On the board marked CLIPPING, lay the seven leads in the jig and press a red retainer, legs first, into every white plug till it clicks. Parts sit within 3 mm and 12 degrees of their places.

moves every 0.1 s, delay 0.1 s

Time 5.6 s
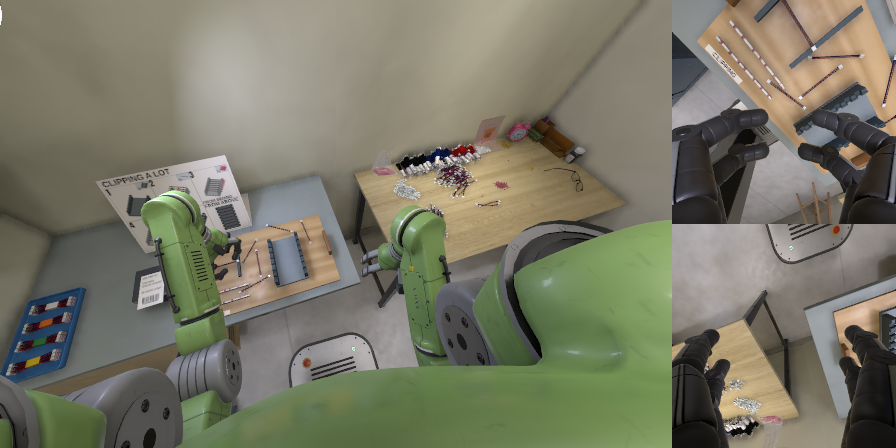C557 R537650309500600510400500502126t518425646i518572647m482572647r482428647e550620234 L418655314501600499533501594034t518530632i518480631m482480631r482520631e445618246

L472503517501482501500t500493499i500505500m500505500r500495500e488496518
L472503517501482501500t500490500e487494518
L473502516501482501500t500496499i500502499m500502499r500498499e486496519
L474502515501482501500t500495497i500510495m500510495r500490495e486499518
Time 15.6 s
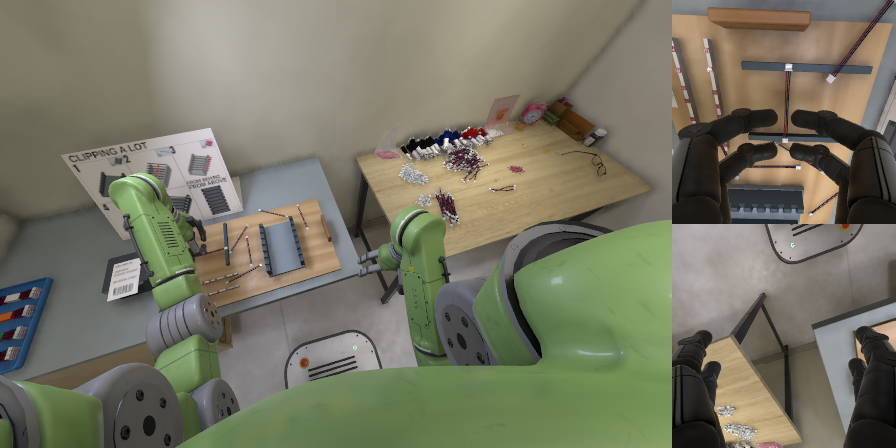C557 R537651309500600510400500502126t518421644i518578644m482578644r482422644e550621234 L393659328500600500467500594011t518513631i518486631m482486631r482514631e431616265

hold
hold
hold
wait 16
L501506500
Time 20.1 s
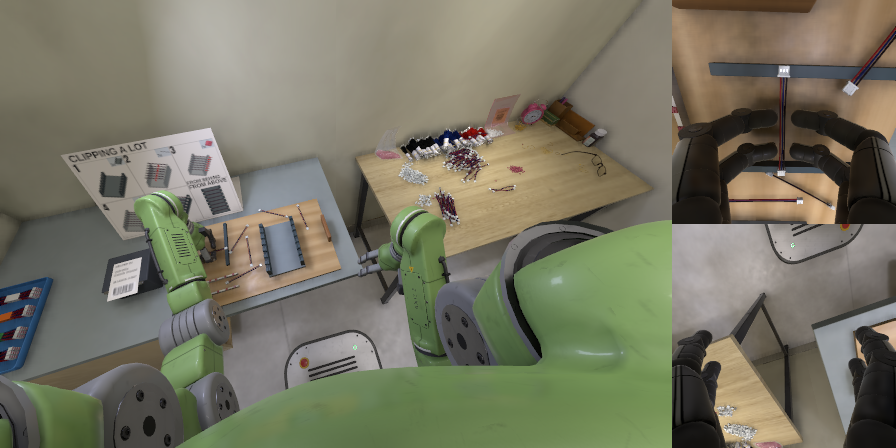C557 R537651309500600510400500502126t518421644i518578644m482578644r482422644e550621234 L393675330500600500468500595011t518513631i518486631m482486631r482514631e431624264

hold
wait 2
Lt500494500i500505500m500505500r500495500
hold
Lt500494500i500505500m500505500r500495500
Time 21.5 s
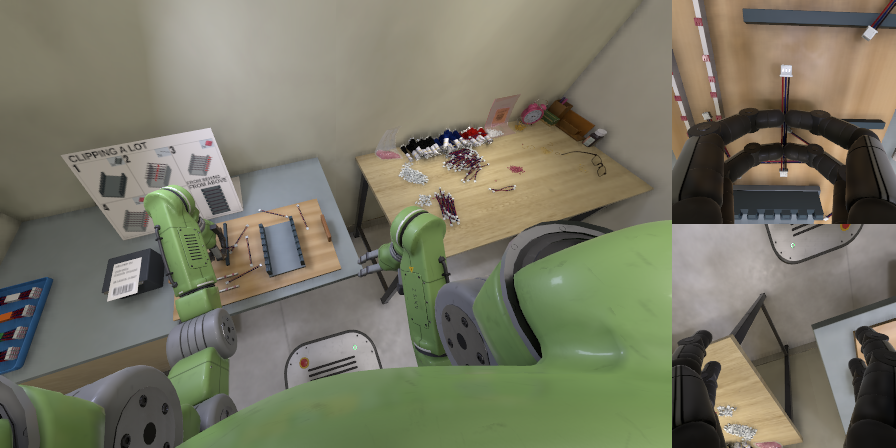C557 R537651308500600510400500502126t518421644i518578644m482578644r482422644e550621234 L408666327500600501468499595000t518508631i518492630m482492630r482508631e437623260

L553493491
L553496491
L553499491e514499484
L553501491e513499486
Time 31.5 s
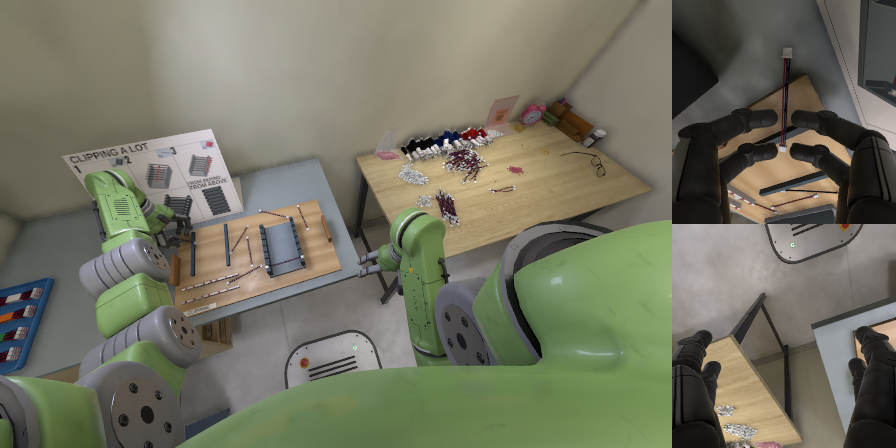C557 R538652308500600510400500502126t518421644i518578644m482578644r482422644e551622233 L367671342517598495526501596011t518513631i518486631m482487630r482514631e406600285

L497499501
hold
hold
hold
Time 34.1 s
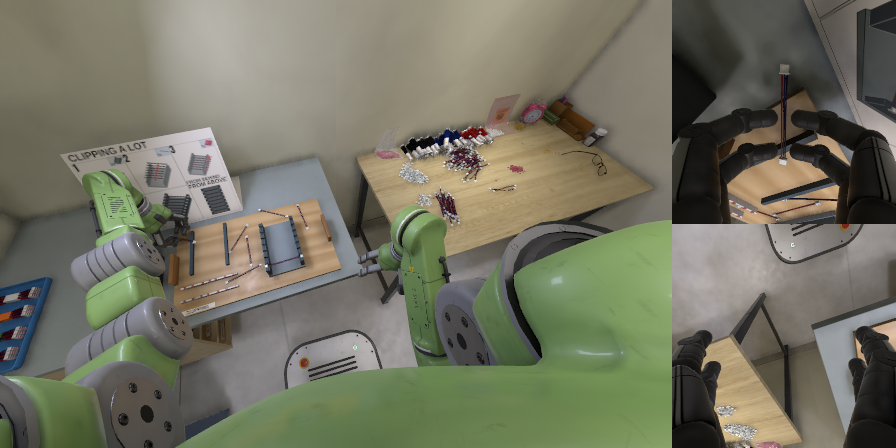C557 R537650308500600510400500502126t518421644i518578644m482578644r482422644e550621234 L364672343517598495527500596011t518513631i518486631m482487630r482514631e403598288

L500508500
hold
hold
L501500499
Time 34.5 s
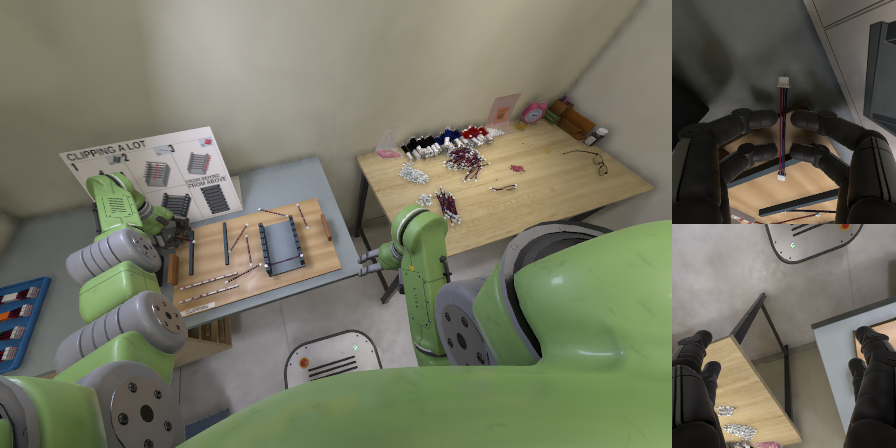C557 R537650308500600510400500502126t518421644i518578644m482578644r482422644e550620234 L363675343517599495527500596010t518513630i518486631m482487630r482514631e402597289

hold
Lt500501501
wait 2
Lt500496501i500505500m500505500r500495500
hold
Lt500496500i500505500m500505500r500495500
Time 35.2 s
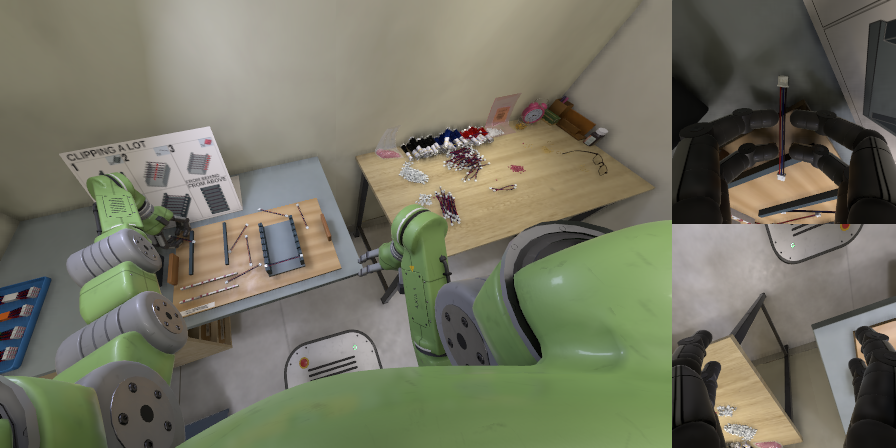C557 R537650308500600510400500502126t518421644i518578644m482578644r482422644e550621234 L363675343516599495527500596006t518511630i518488631m482489631r482512631e402597289

L501498498t500496500i500505500m500505500r500495500
L503492498i500505500m500505500r500495500
L507484498t500501500i500501500m500501500r500499500
L520481495t500499498i500504497m500503497r500496496
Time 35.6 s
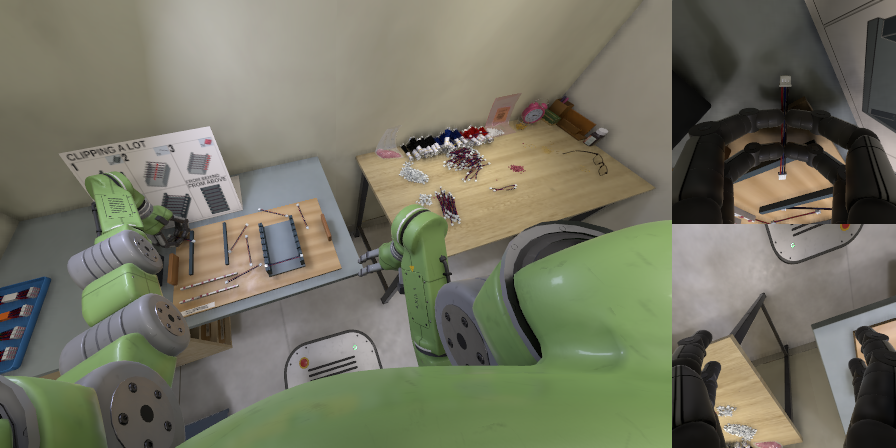C557 R537650308500600510400500502126t518421644i518578644m482578644r482422644e551620234 L364673343516599495527500596000t518508631i518492632m482493632r482508632e403597288

L535483492t500497496i500506495m500506495r500493494
L546488489500500500500t500495496i500507495m500508495r500490493
L553491488t500497498m500507497r500492495
L556493488499498500500t500499500i500503499m500504499r500494496
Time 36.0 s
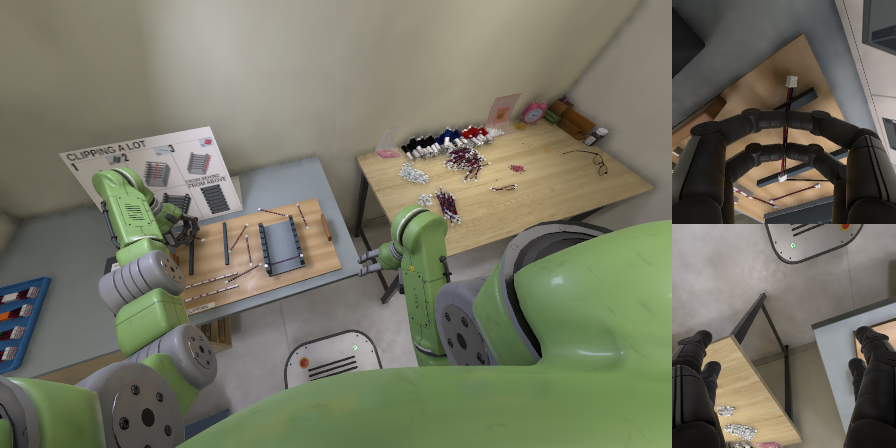C557 R537650308500600510400500502126t518421644i518578644m482578644r482422644e550620234 L379667340515599497527499596000t518507629i518495629m482494629r482508631e413603281

L555493488498495500500m500502499
L555493488498491501500
L555493488499488503500m500501500
L555494488499487503500
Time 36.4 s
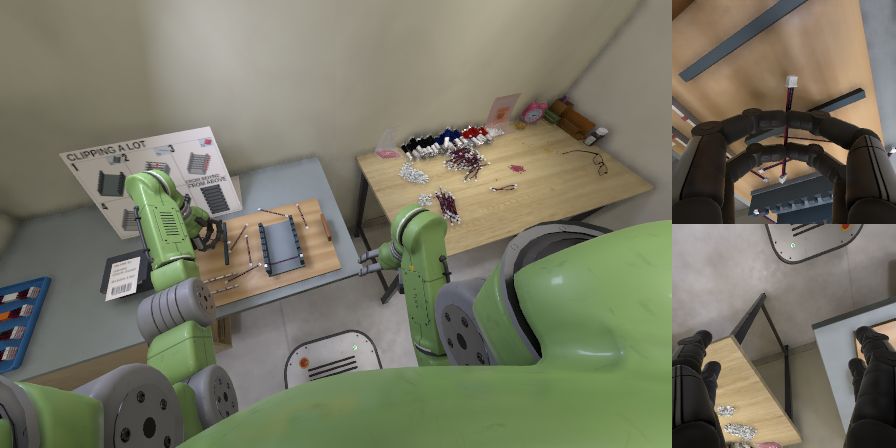C557 R537650308500600510400500502126t518421644i518578644m482578644r482422644e550620234 L402664335513599497517500599000t518507629i518495629m482495628r482508631e429610271

L555494488498486503500
L555496488498486503500
L555499488499486503500
L555501488500486503500
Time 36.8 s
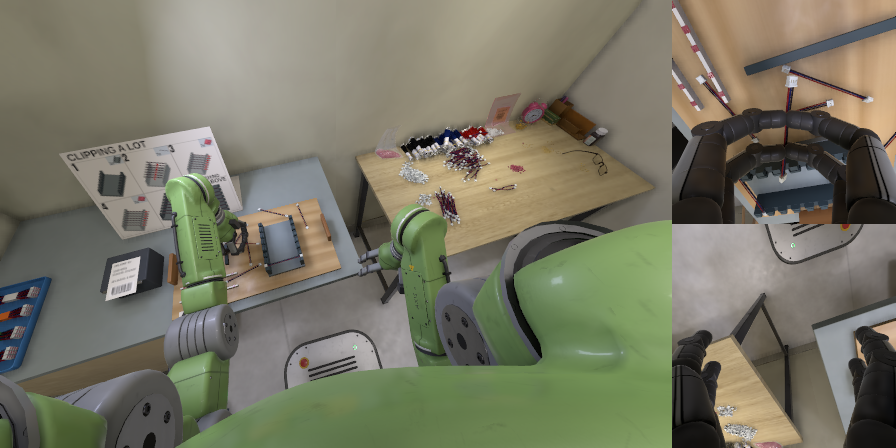C557 R537650309500600510400500502126t518421644i518578644m482578644r482422644e550620234 L425662331507600498497502600000t518507629i518495629m482495629r482508632e441615261

L555502488500486503500
L551503488500487503500
L544503489500487503500
L533502492500490502500
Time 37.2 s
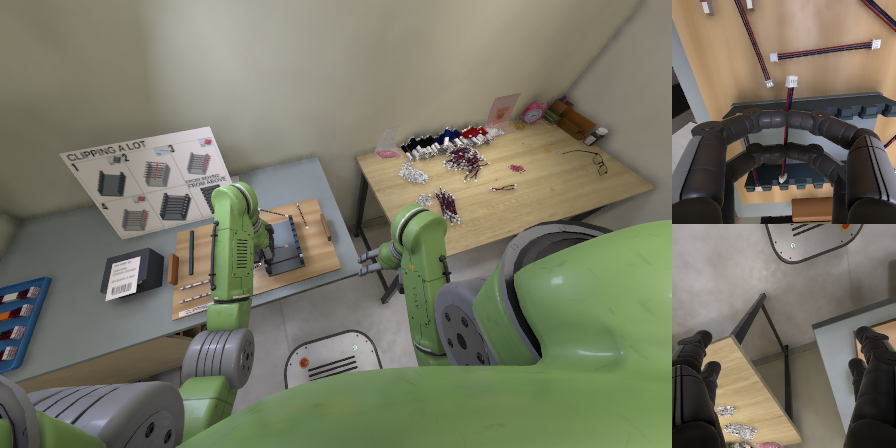C557 R537650309500600510400500502126t518421644i518578644m482578644r482422644e550621234 L448663326501600500476500597000t518507629i518495629m482495629r482508632e449620253

L523502495500494501500
L511501497500497500500
hold
L500500499
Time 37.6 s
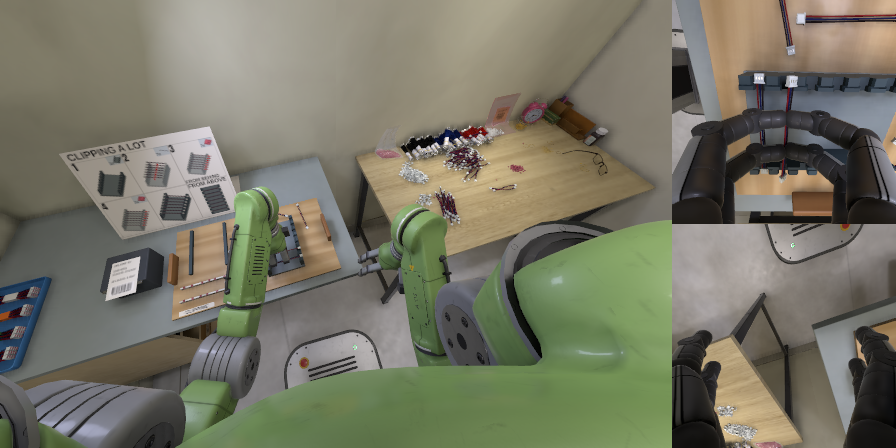C557 R537650309500600510400500502126t518421644i518578644m482578644r482422644e550621234 L456663325499600501468499595000t518507629i518495629m482495629r482508632e451622250

hold
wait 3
Li500502498m500501501r500493495
L499500499
hold
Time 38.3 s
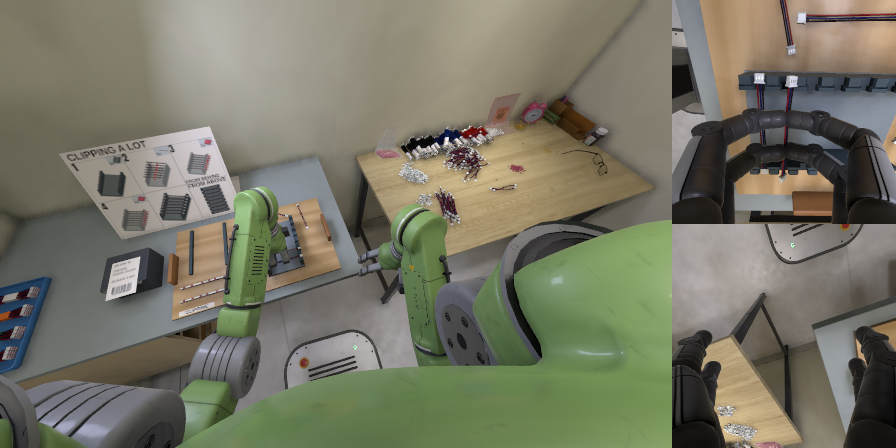C557 R537650309500600510400500502126t518421644i518578644m482578644r482422644e550621234 L456663324500600500468500595000t518507629i518495629m482495629r482508632e451622250

hold
hold
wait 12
L501501498
L501502497500499500500
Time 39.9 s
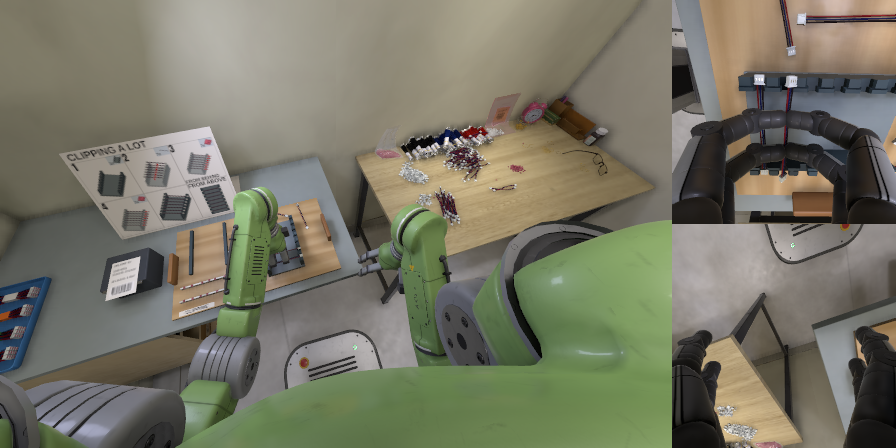C557 R537650309500600510400500502126t518421644i518578644m482578644r482422644e550621234 L456664324500600500468500595000t518507629i518495629m482495629r482508632e451622250

L501503497
L501504498
L500505499
L500504500
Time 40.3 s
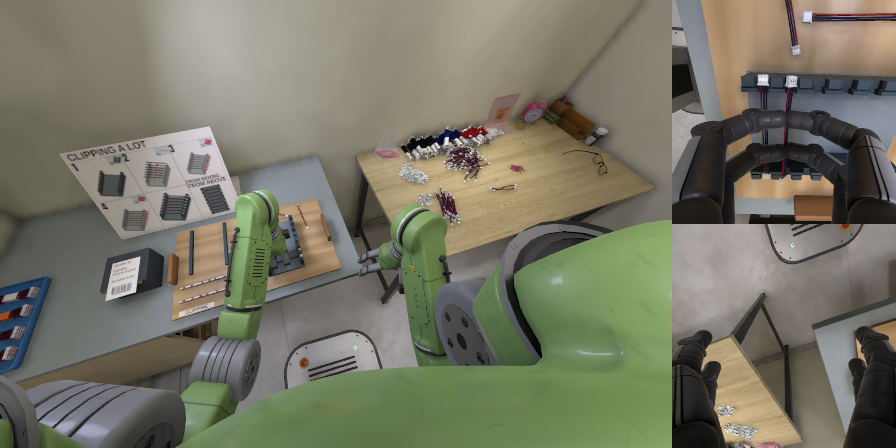C557 R537650309500600510400500502126t518421644i518578644m482578644r482422644e550621234 L456665324500600500468500595000t518507629i518495629m482495629r482508632e451623250

hold
hold
hold
hold
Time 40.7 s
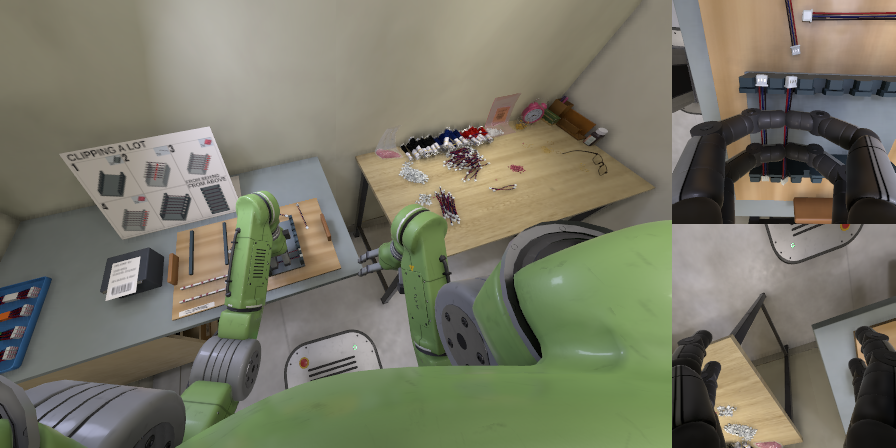C557 R537650309500600510400500502126t518421644i518578644m482578644r482422644e550621234 L456666324499600500467500595000t518507628i518495629m482494629r482508632e451624250

hold
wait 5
L500495499
L500491499
L500492499
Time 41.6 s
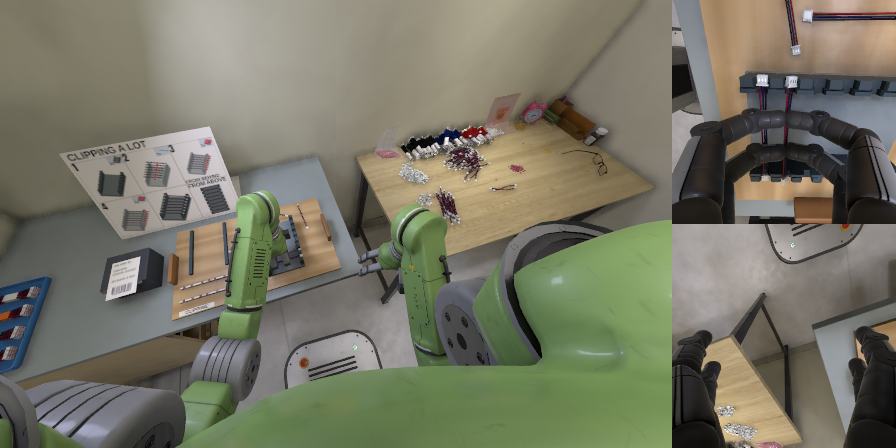C557 R537650309500600510400500502126t518421644i518578644m482578644r482422644e550621234 L456665324499600500468500595000t518507629i518495629m482494629r482508632e451623250

hold
hold
hold
hold
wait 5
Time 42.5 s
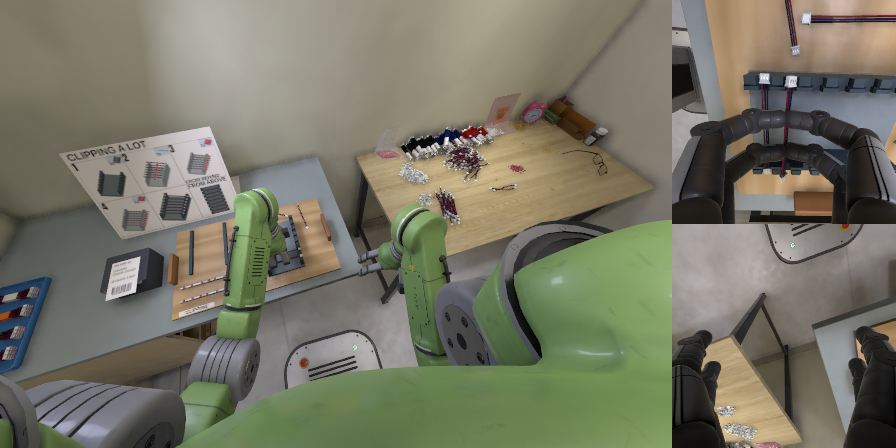C557 R537650309500600510400500502126t518421644i518578644m482578644r482422644e550621234 L456663324500600500468500595000t518507629i518495629m482494629r482508632e451622250

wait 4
L500501500500498500500
L500503500500496500500
L499504500
L499505500
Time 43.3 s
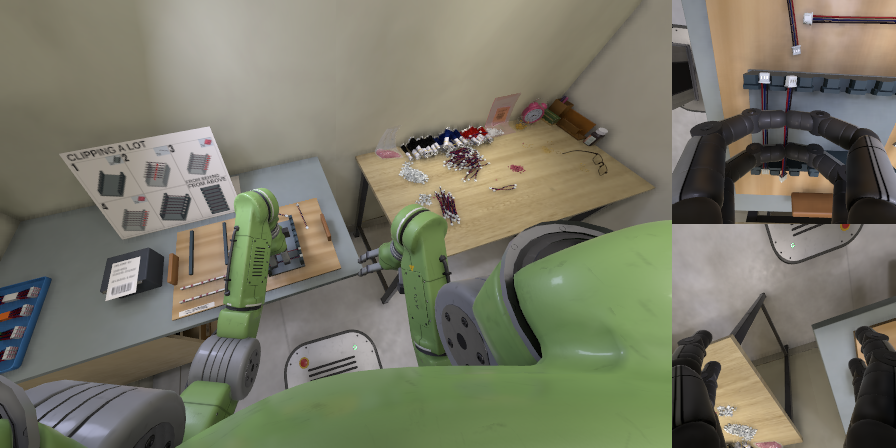C557 R537650309500600510400500502126t518421644i518578644m482578644r482422644e550621234 L456664324500600500465500594000t518507629i518495629m482494629r482508632e451623250

L500504500
L500503500
hold
L500501499
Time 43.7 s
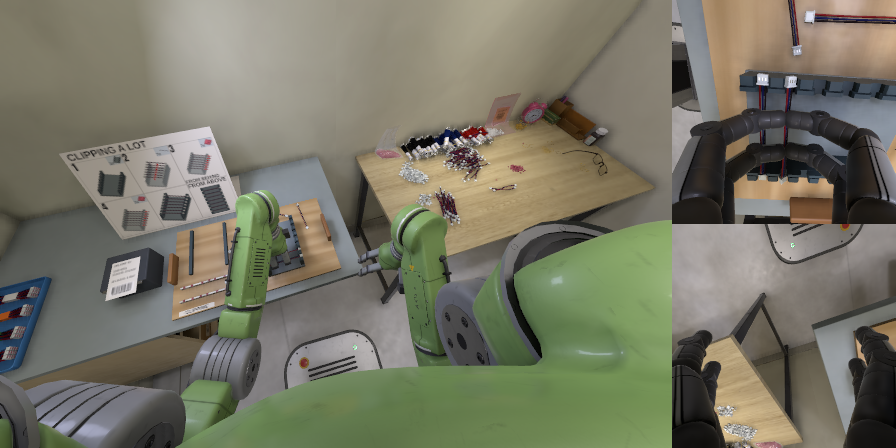C557 R537650309500600510400500502126t518421644i518578644m482578644r482422644e550621234 L456666324500600500464500593000t518507629i518495629m482494629r482508632e451624250

hold
hold
hold
hold
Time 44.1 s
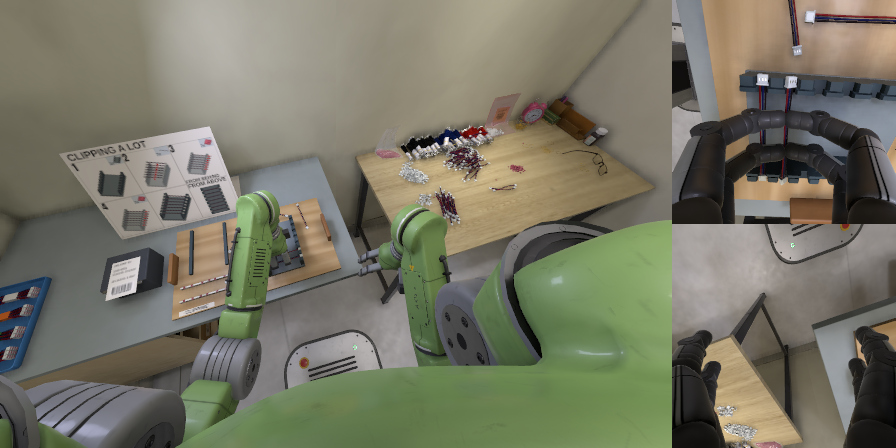C557 R537650309500600510400500502126t518421644i518578644m482578644r482422644e550621234 L456666324499600500464500593000t518507628i518495629m482494629r482508632e451624250

hold
hold
hold
hold
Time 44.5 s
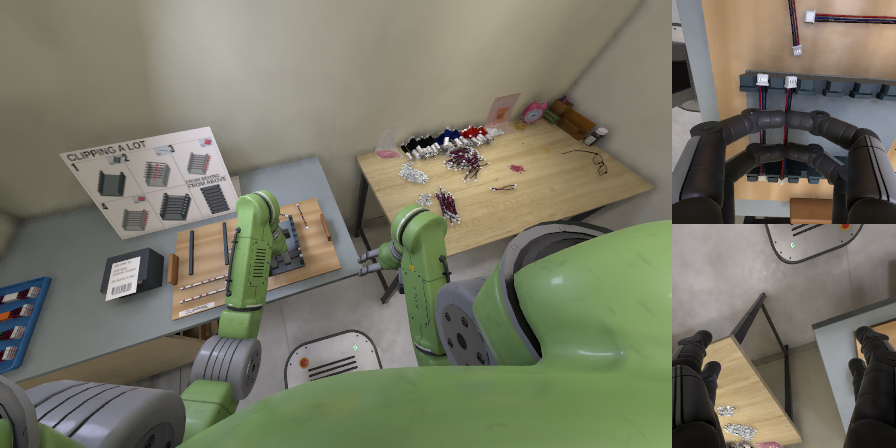C557 R537650309500600510400500502126t518421644i518578644m482578644r482422644e550621234 L456666324499600500464500593000t518507628i518495629m482494629r482508632e451624250

hold
L500500499
L499499499
hold
L499501500
hold
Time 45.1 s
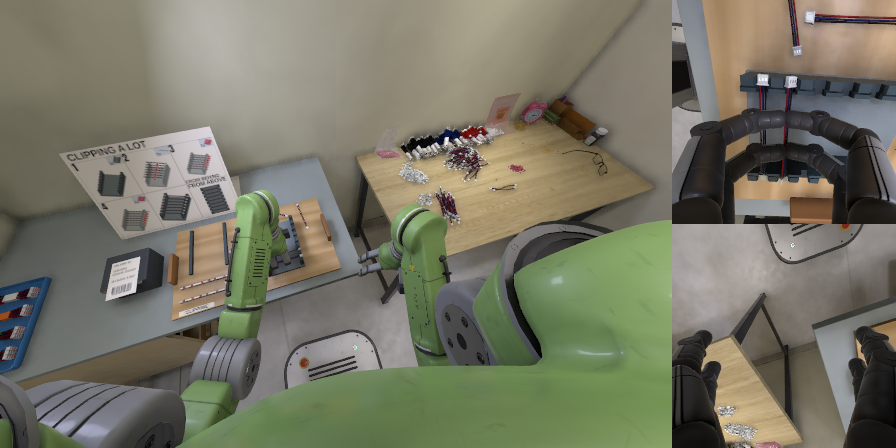C557 R537650309500600510400500502126t518421644i518578644m482578644r482422644e550621234 L456666324499600500464500593000t518507629i518495629m482494629r482508632e451624250

hold
hold
hold
hold
hold
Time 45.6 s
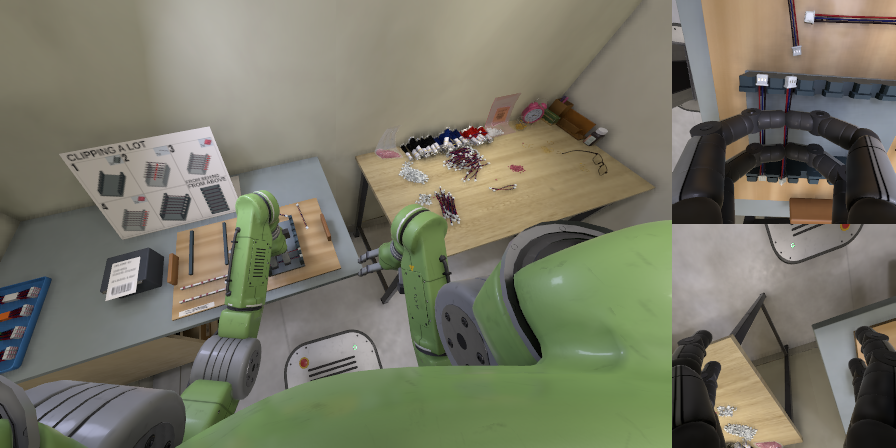C557 R537650309500600510400500502126t518421644i518578644m482578644r482422644e550621234 L456666324499600500464500593000t518507628i518495629m482494629r482508632e451624250

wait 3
L499501499m500501501r500494496
Li500501500m500501500r500498499
Lt500501500i500499500m500499500r500501500
Lt500502500i500498500m500498500r500502500
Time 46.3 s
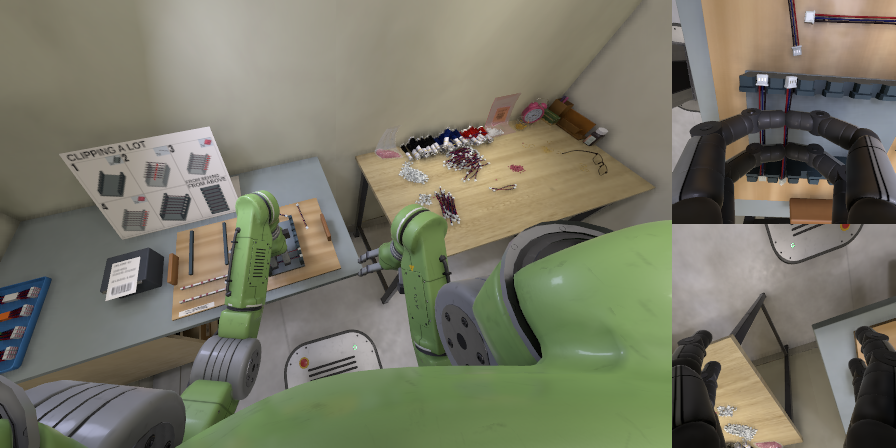C557 R537650309500600510400500502126t518421644i518578644m482578644r482422644e550621234 L456666324499600500464500593000t518507628i518495629m482494629r482509632e451624250

L499501500t500503500i500497500m500497500r500503500
L499500502t500503500i500497500m500497500r500503500
L499499503t500504500i500496500m500496500r500504500
L499499502t500503501i500495501m500495501r500503499
